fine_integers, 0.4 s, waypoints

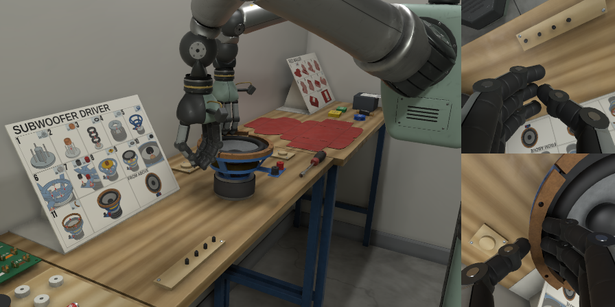R 600 -62 1017, -3 3 -100, -75 66 4, 9, tips 0 -17 145, 23 13 146, 0 10 147, -23 13 146. L 465 299 1054, -1 1 -100, 50 86 0, 0, tips 0 8 144, 23 -2 145, 0 -7 148, -23 -2 145. Base. Camera -15 1076 1380, 43 -84 -32, -88 -47 3
59999,-6238,101687,12792,-28518,-581,937,0,-1741,14468,2303,1306,14628,0,965,14652,-2303,1292,14624,46470,29930,105426,-8175,-30201,-128,0,0,750,14371,2303,-216,14541,0,-666,14755,-2303,-208,14547,0,0,0

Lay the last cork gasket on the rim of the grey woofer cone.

60020,-6251,101158,12792,-28519,-584,0,0,-1215,14343,2303,1025,14528,0,591,14522,-2303,980,14529,46470,29933,105427,-8175,-30201,-132,0,0,657,14328,2303,-251,14558,0,-312,14646,-2303,-243,14563,-3,-5,-1
